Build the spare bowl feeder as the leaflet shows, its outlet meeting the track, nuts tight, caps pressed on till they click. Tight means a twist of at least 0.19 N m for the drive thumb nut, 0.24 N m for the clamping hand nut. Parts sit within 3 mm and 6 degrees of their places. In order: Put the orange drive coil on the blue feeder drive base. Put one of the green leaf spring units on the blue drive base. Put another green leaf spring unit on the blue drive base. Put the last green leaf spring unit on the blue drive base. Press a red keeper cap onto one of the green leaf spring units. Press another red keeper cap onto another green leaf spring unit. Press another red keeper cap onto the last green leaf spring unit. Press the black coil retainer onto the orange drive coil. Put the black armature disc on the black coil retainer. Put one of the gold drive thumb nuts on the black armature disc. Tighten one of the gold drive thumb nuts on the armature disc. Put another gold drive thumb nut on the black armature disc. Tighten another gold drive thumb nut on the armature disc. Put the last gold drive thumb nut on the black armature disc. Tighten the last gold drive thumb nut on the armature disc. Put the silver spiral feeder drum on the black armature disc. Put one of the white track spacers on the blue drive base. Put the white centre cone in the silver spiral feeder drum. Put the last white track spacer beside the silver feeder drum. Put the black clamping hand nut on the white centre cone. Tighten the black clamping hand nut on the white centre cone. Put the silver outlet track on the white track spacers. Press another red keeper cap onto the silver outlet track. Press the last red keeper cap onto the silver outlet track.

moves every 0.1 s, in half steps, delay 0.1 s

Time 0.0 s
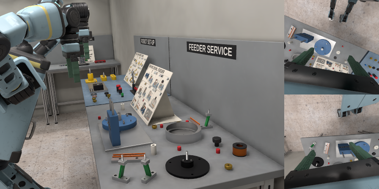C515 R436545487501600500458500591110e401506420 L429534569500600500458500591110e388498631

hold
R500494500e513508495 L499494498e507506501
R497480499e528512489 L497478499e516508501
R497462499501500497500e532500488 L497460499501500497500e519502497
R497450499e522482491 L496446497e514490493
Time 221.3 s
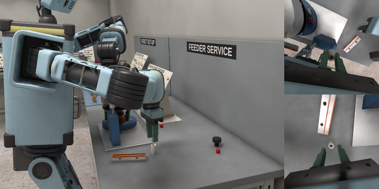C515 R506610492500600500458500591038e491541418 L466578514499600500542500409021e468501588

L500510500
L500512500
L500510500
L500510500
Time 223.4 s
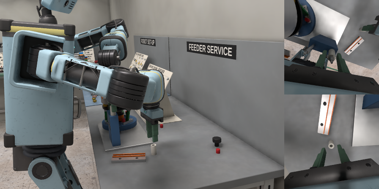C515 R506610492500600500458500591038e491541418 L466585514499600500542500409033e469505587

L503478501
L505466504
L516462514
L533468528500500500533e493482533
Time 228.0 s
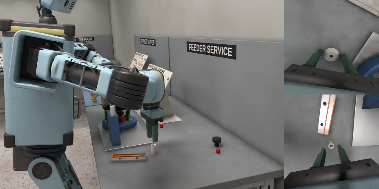C515 R506610492500600500458500591038e491541418 L452626612500600500541500409066e410533663

hold
hold
L500500500500500500460
L500500500500500500460
L500500500500500500460
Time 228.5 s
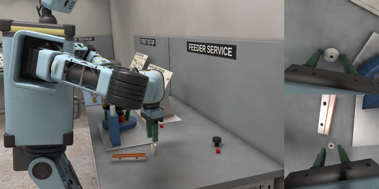C515 R506610492500600500458500591038e491541418 L452627612500600500541500409065e410533663

L500500500500500500460
L500500500500500500490
L500500500500500500490
L500500500500500500490
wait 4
L500494500
L504488498
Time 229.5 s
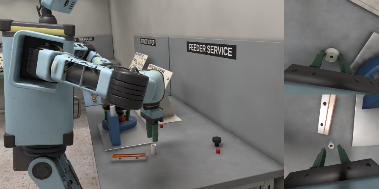C515 R506610492500600500458500591038e491541418 L452627612500600500541500409046e410533663

L512474498
L525462496
L545450492
L566442488
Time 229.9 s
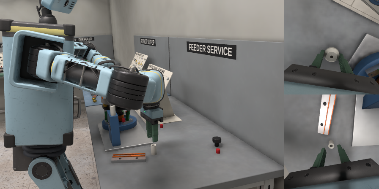C515 R506610492500600500458500591038e491541418 L455621611500600500541500409046e411531663

L579438483
L585436482
L585434477
L578430472e558464469
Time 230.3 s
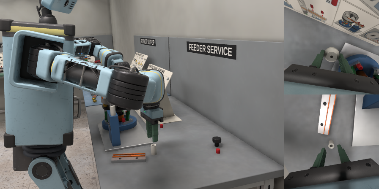C515 R506610492500600500458500591038e491541418 L471608608500600500541500409046e421526660

L568426466e554460469
L557424463e547462468
L537424455e539464470
L518420449
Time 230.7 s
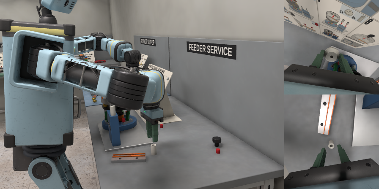C515 R506610492500600500458500591038e491541418 L486593601499600500541500409046e433518653

L498424445
L477432440500498500500
L455448431
L437466427500500500500e517470477
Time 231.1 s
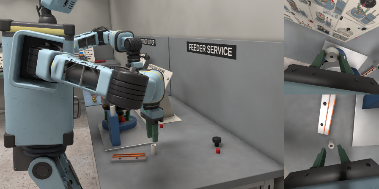C515 R506610492500600500458500591038e491541418 L486576590500600500542500409046e438510648

L425484427e519474476
L421498429e524482473
L435506442
L451510458
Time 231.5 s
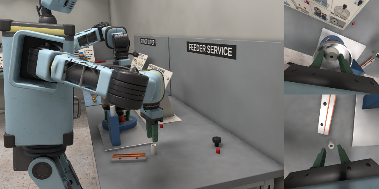C515 R506610492500600500458500591038e491541418 L472572573501600500542500409046e442505644

L472508477
L487508489
hold
hold
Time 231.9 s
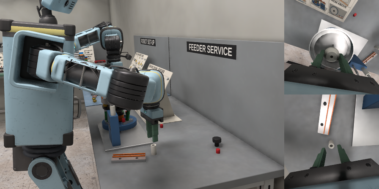C515 R506610492500600500458500591038e491541418 L465574567500600500542500409046e446505640

hold
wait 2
L500502500
hold
L498506501
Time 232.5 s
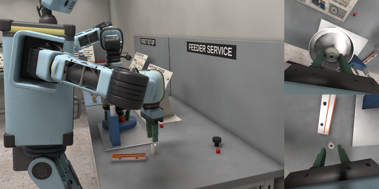C515 R506610492500600500458500591038e491541418 L464574567500600500542500409046e446505640

L500508500
L500510500
L500510500
L500512500
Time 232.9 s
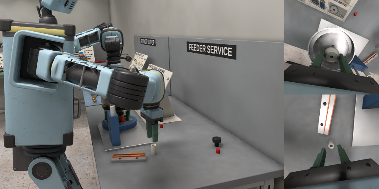C515 R506610492500600500458500591038e491541418 L464576567500600500542500409046e446506640

L500512500501500502500
L500510500
L500510500
L500510500
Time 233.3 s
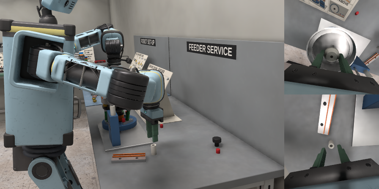C515 R506610492500600500458500591038e491541418 L464578567499600500542501409046e447508640

L500510500
L500510500
L500510500
L500510500
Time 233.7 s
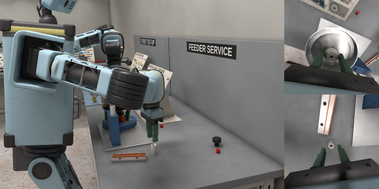C515 R506610492500600500458500591038e491541418 L464581567499600500542501409046e447509640

L500512500
L500512500
L500510500
L500510500
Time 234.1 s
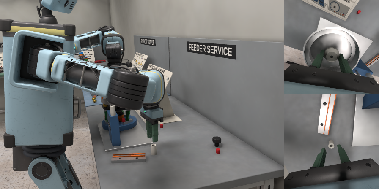C515 R506610492500600500458500591038e491541418 L464583567499600500542500409046e448511640

L500510500
L500510500
L500510500
L500510500
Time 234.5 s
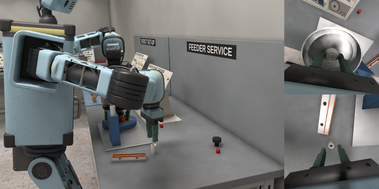C515 R506610492500600500458500591038e491541418 L464585567499600500542500409046e448512640

L500510500
L500510500e499498498
L500508500e499498498
hold
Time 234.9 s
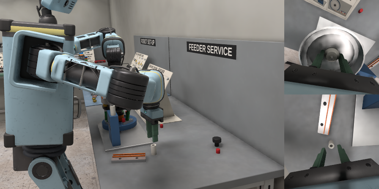C515 R506609492500600500458500591038e491541418 L464587567500600500542501409046e449513640

hold
hold
hold
R500506500 L500500500500500500512
R502514499
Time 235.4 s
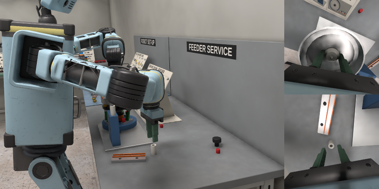C515 R506610492500600500458500591038e491541418 L464587567500600500542500409046e448513640

R502528499
R502538499
R502542499
R501538497
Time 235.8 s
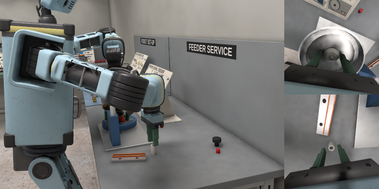C515 R506615492500600500458500591038e491544419 L464588567500600500542500409058e448513640

R500526500
R498512501
R500504500
hold
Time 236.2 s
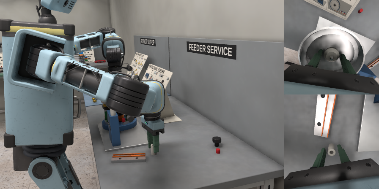C515 R506621492500600500458500591038e491546419 L464587567500600500542500409058e448513640

hold
R500500500500500500463
hold
hold
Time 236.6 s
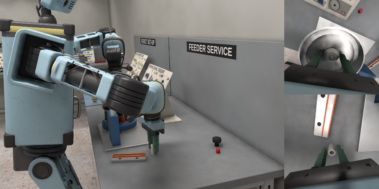C515 R507621492500600500458500591025e491546419 L464587567500600500542500409058e448513640

hold
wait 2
R500496500 L501494502
R498488501 L501488502500498500500
R494474506e506484499 L508476502500492500500
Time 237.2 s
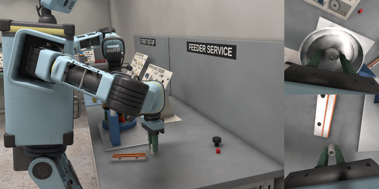C515 R507620492500600500458500591021e491546419 L465587567500600500542500409058e448512640

R488460511 L518462504500484500500
R479446520 L535450511500468500500
R469434530 L550444517500454500473
R457430539 L563452521500440500500e492470498
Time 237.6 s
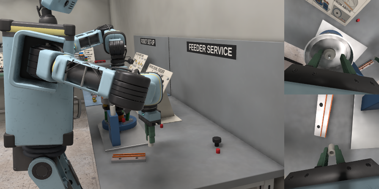C515 R503611495501600500458500591021e492543420 L470578569500600500557500418058e447509640

R453428543 L573460522500430500500
R451426544501500502500 L581472525500424500500
R451426544 L584482526500422500500
R451426544 L585488527502420499500e515492481
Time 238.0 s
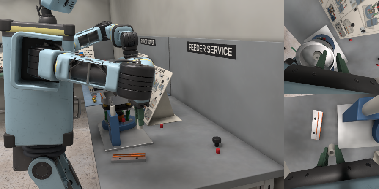C515 R492595504500600500458500591021e496538426 L486570574499600500591500458031e446504640

R451426544 L586490525502420499500e518490475
R451426544 L583490524502424499500e520494474
R449428545 L576494523500430500500e521498475
R447432549e522456572 L560500520499442498500
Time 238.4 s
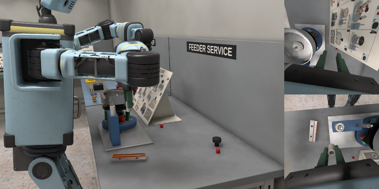C515 R481579513501600500458500591021e502531437 L504568580499600500599501515031e450503635

R443434551 L544502515501458497500
R440440552 L527502508501476497500
R441454552 L511506503500490500500
R451470544
